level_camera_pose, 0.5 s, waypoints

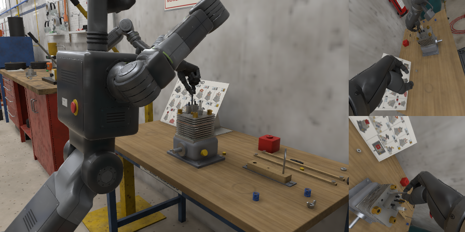R 73 199 1214, 31 91 -28, 68 -1 73, 0, tips 15 39 125, 16 55 126, 6 44 68, -10 41 60, -21 41 54. L -146 120 1462, 0 100 -1, -92 0 39, 15, tips 15 -26 124, 15 -68 125, 7 -43 74, -10 -40 66, -22 -39 60. Base. Camera 1233, 0 24 97, 100 1 0
R518550553531591472568499573000t500500500i500500500m500500500r500500500l500500500 L463530615500600499408500539015t500500500i500500500m500500500r500500500l500500500 B500500500

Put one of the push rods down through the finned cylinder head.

R519560553531591472568499573000t501506498i501494499l501499500 L463530615500600499408500539014
